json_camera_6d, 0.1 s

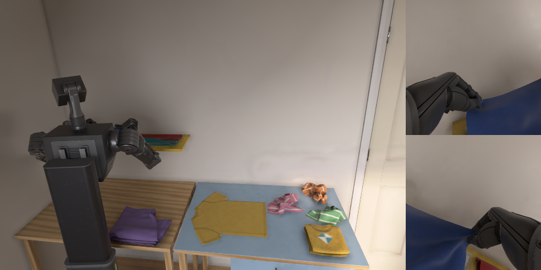R -500 -52 2014, -24 51 83, 12 -83 55, 0, tips 9 35 105, 14 42 105, 3 40 106, -11 38 102, -24 40 92. L -739 -57 2059, 74 44 51, -11 83 -55, 0, tips 13 -34 106, 20 -41 105, 6 -40 106, -8 -36 47, -18 -35 43. Base. Camera 1906, -5 -93 -36
{"right": {"position": [-0.500, -0.052, 2.014], "rotation": [-0.964, -0.228, -0.135, 0.118, -0.828, 0.548], "gripper": 0.000, "thumb": [0.009, 0.035, 0.105], "index": [0.014, 0.042, 0.105], "middle": [0.003, 0.040, 0.106], "ring": [-0.011, 0.038, 0.102], "little": [-0.024, 0.040, 0.092]}, "left": {"position": [-0.739, -0.057, 2.059], "rotation": [0.665, -0.346, -0.661, -0.113, 0.829, -0.548], "gripper": 0.000, "thumb": [0.013, -0.034, 0.106], "index": [0.020, -0.041, 0.105], "middle": [0.006, -0.040, 0.106], "ring": [-0.008, -0.036, 0.047], "little": [-0.018, -0.035, 0.043]}, "base": [0.000, 0.000, 0.000]}

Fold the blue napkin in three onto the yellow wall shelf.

{"right": {"position": [-0.497, -0.043, 2.028], "rotation": [-0.963, -0.236, -0.127, 0.122, -0.806, 0.579], "gripper": 0.000, "thumb": [0.014, 0.052, 0.097], "index": [0.017, 0.031, 0.100], "middle": [0.004, 0.035, 0.102], "ring": [-0.011, 0.038, 0.102], "little": [-0.024, 0.040, 0.092]}, "left": {"position": [-0.737, -0.048, 2.074], "rotation": [0.679, -0.362, -0.639, -0.118, 0.805, -0.581], "gripper": 0.000, "thumb": [0.014, -0.053, 0.098], "index": [0.018, -0.034, 0.102], "middle": [0.005, -0.032, 0.102], "ring": [-0.009, -0.036, 0.047], "little": [-0.018, -0.034, 0.043]}, "base": [0.000, 0.000, 0.000]}
